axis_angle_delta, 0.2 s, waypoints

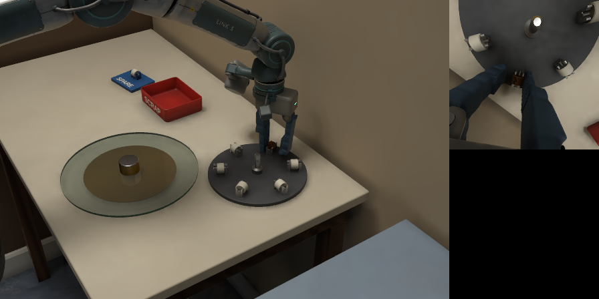R 760 109 24, -1 0 -100, -74 67 0, 33. Base. Camera 375 -898 777, 22 79 -58, 96 -28 -2

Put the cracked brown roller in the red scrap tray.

position: 0.1 0.0 0.1; rotation: 0.17 -0.99 -0.02 0.1
base: 0.0 0.0 0.0
